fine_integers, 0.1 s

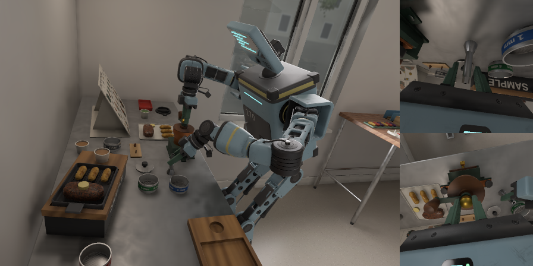R 483 -8 179, 2 1 -100, -1 100 1, 27. L 572 150 67, 60 -25 -76, 40 91 1, 36. Base. Camera 858 1019 637, -37 -83 -43, -93 33 16
48303,-755,17880,-204,31237,130,2690,57195,14965,6666,5120,23921,-1674,3634,0,0,0

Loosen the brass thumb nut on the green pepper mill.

48218,-743,17855,-7236,30426,55,10,55489,15726,8966,5115,23916,-1680,3634,8,14,1
